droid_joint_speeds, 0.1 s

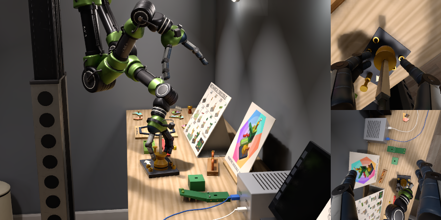R joints 45 1 140 37 -92 133, 424 -463 444, 33 -23 -92, -93 -26 -27, 126, tips 0 -75 146, 12 74 147, -12 74 147. L joints -56 30 41 42 -66 79, 346 -285 84, 9 -7 -99, -76 -65 -2, 63, tips 0 41 145, 12 -40 146, -12 -40 146. Torso joints 817. Base. Camera 234 -1966 650, 8 97 -23, 100 -8 -1

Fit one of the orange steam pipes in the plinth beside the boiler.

[0.00, 0.00, 0.01, 0.00, 0.00, 0.00, 0.00, 0.000, 0.000, 0.000, 0.000, 0.000, 0.000, 0.000, 0.000, 0.000, 0.00, -0.17, 0.50, -0.09, -0.25, 0.24, 0.49, 0.000, 0.000, 0.000, 0.000, 0.000, 0.000, 0.000, 0.000, 0.000, 0.000, 0.000, 0.000, 0.00]
